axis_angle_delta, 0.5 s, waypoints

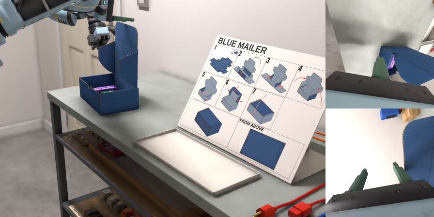R 604 4 327, 98 -7 -17, -17 0 -99, 72. L 573 189 102, -6 -55 -84, -5 -84 55, 0. Base. Camera -31 -1264 486, 48 81 -35, 86 -51 0

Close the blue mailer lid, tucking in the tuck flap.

right position: -0.8 0.1 -1.4; rotation: -0.59 0.34 0.73 0.4
left position: 4.0 -2.4 -1.4; rotation: -0.59 0.68 -0.44 10.7; gripper: 0.0
base: 0.0 0.0 0.0
